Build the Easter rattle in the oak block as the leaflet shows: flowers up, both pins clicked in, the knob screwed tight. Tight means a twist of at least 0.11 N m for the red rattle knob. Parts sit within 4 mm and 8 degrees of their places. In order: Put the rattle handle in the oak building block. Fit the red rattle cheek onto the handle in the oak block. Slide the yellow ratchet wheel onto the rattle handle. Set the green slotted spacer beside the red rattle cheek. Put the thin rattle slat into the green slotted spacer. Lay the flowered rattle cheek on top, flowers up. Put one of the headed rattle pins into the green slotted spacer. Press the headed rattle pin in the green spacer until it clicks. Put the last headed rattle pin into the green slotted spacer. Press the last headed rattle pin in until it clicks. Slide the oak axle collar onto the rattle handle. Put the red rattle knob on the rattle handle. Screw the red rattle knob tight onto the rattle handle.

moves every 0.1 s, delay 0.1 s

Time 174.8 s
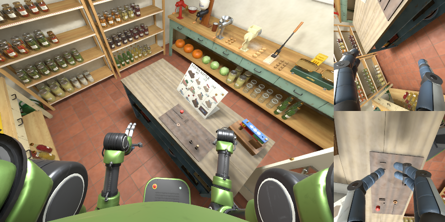C557 R585712328501600500440500420020t500480646i512518646m488518646e555656230 L452680324503572569496569428126t500575645i512426647m488426647e447650215

R436521498500481501500
R451521499501486501500
R470518499501491501500
R485512500
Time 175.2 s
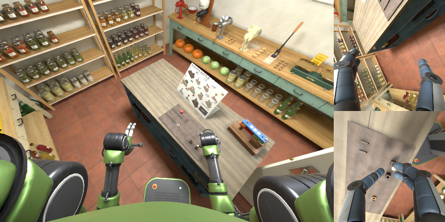C557 R563718327501600500459500409020t500480646i512518646m488518646e560655226 L452680324503572569496569428126t500575645i512426647m488426647e447650215

hold
R499502500500500501500
hold
hold
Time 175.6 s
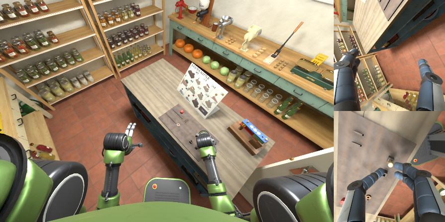C557 R560721327501600500463500407020t500480646i512518646m488518646e561655226 L452680324503572569496569428126t500575645i512426647m488426647e447650215

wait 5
R501501500
hold
hold
hold
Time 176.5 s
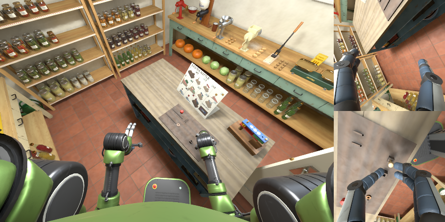C557 R560722328500600500463500407020t500480646i512518646m488518646e561655226 L452680324503572569496569428126t500575645i512426647m488426647e447650215

R500504499
R500508499
R500517499
R500522499
